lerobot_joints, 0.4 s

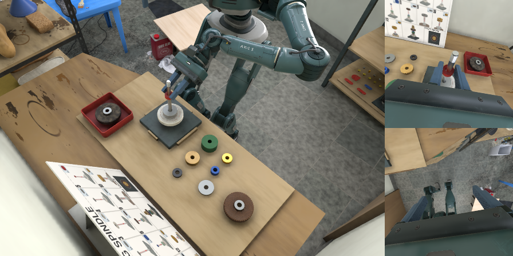R joints 122 51 -95 115 -64 99 -114, 368 -194 261, 0 0 -100, 0 -100 0, 110. L joints 82 51 -86 121 28 -69 -105, 562 166 177, 86 -8 -50, -10 -100 0, 27. Torso joints 390. Base. Camera 975 597 857, -44 -35 -83, -66 75 3
{"right_j1.pos": 121.6, "right_j2.pos": 50.7, "right_j3.pos": -95.2, "right_j4.pos": 115.4, "right_j5.pos": -63.6, "right_j6.pos": 98.7, "right_j7.pos": -114.1, "right_grip.pos": 100, "left_j1.pos": 82.2, "left_j2.pos": 50.8, "left_j3.pos": -85.6, "left_j4.pos": 120.7, "left_j5.pos": 28.1, "left_j6.pos": -68.5, "left_j7.pos": -104.9, "left_grip.pos": 24, "t1.pos": 389.7, "forward.pos": 0.0, "left.pos": 0.0, "turn_left.pos": 0.0}

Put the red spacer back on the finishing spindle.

{"right_j1.pos": 121.6, "right_j2.pos": 50.7, "right_j3.pos": -95.2, "right_j4.pos": 115.4, "right_j5.pos": -63.6, "right_j6.pos": 98.7, "right_j7.pos": -114.1, "right_grip.pos": 100, "left_j1.pos": 73.9, "left_j2.pos": 50.0, "left_j3.pos": -89.1, "left_j4.pos": 118.2, "left_j5.pos": 16.5, "left_j6.pos": -64.5, "left_j7.pos": -99.7, "left_grip.pos": 17, "t1.pos": 389.8, "forward.pos": 0.2, "left.pos": 0.2, "turn_left.pos": 0.0}
